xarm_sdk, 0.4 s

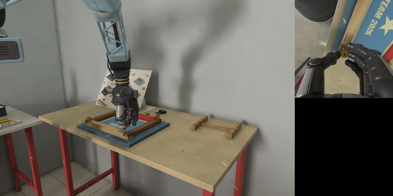R 530 -122 96, 7 5 -100, 77 64 9, 21, tips 0 -21 175, 30 15 176, 0 23 179, -30 15 176. Camera 168 -948 433, 48 84 -25, 86 -50 -2
arm.set_servo_cartesian([530.4, -122.2, 95.6, 174.9, 0.2, 129.6])
arm.set_gripper_position(115)
arm.move_thumb(0.0, -21.1, 175.2)
arm.move_index(30.3, 15.3, 176.1)
arm.move_middle(0.0, 22.8, 178.8)
arm.move_ring(-30.3, 15.3, 176.3)

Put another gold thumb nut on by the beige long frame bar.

arm.set_servo_cartesian([532.2, -121.6, 84.8, 174.9, 0.2, 129.6])
arm.set_gripper_position(32)
arm.move_thumb(0.0, -13.4, 172.7)
arm.move_index(30.3, 15.7, 176.2)
arm.move_middle(0.0, 10.4, 174.7)
arm.move_ring(-30.3, 15.3, 176.4)
